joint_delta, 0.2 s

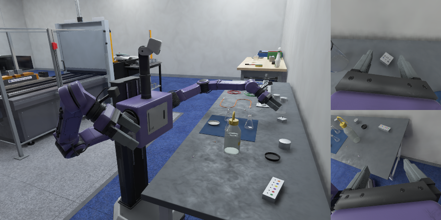R joints 160 90 69 81 74 125 -73, 425 -513 248, 58 49 -65, 61 -79 -4, 94. L joints 124 69 59 75 89 43 -11, 692 513 88, 84 -4 -55, -4 -100 0, 70. Torso joints 548. Base. Camera 860 -960 544, -54 77 -33, 82 57 -3

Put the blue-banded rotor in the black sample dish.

L495494500493499493508500 B500500500
